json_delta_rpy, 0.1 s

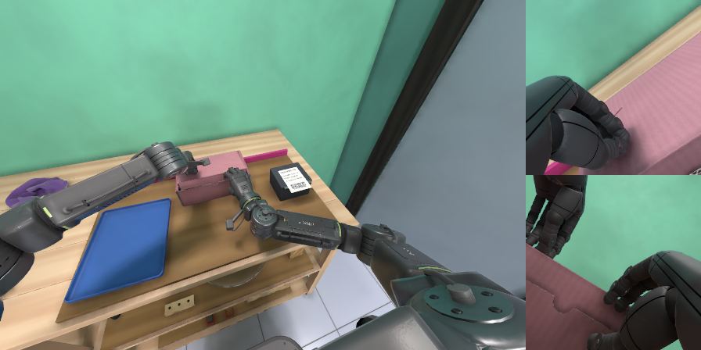R 578 -64 101, 80 24 -55, 56 0 83, 31, tips 13 18 105, 18 61 105, 3 62 106, -11 63 103, -23 63 92. L 637 36 128, 21 -12 -97, -98 -1 -21, 0, tips 12 -39 103, 18 -45 105, 4 -42 104, -10 -41 101, -23 -48 92. Base. Camera 132 -28 525, 70 -25 -67, -33 -94 0

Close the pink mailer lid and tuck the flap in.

{"right": {"position": {"x": -10.9, "y": -8.7, "z": 0.4}, "rotation": {"roll": -0.4, "pitch": -1.9, "yaw": -1.1}, "grip": 0.39}, "left": {"position": {"x": -1.4, "y": -0.3, "z": -4.5}, "index": {"index_x": -0.3, "index_y": 1.9, "index_z": -0.1}}}
